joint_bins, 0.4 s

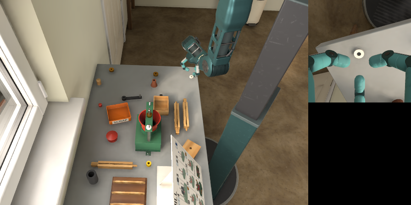R joints 37 -6 84 -39 -64 -104, 268 -219 43, 0 1 -100, 17 99 1, 36, tips 0 -26 136, 22 13 136, -23 13 137. Torso joints 830. Base. Camera -158 759 1042, 36 -52 -78, -80 -60 3

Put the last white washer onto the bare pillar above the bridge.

128 128 124 126 130 133 62 128 128 128 128 128 128 128 128 128 128 128 128 128
